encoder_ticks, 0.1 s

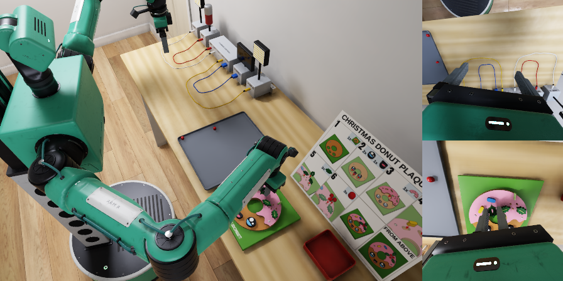R joints 99 47 -104 89 -83 83 12, 647 -307 67, -1 0 -100, 48 -88 -1, 19. L joints 147 69 -123 122 116 -98 49, 421 353 260, 0 0 -100, 0 100 0, 110. Torso joints 564. Base. Camera 425 -756 925, 9 63 -77, 98 -21 -6
3175,2585,861,3059,1100,2989,2184,19,3720,2836,644,3441,3371,934,2610,110,564,0,0,2048

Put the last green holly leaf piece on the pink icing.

3164,2574,864,2972,1100,2989,2170,9,3720,2837,644,3441,3371,934,2610,110,564,0,0,2048
